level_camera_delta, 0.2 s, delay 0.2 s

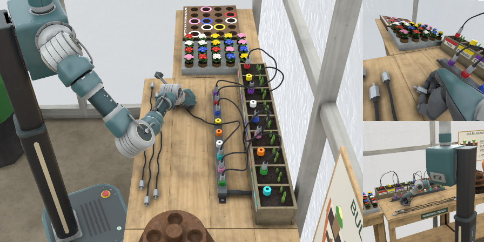R -43 1196 1425, -23 92 31, 80 0 61, 6, tips 18 31 106, 18 61 108, 6 44 75, -10 40 66, -21 40 60. Base. Camera 1192, -2 67 74, 100 3 0

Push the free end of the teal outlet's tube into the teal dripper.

R499495499500499500494t501509496i502489495m501500497r500500497l500500498
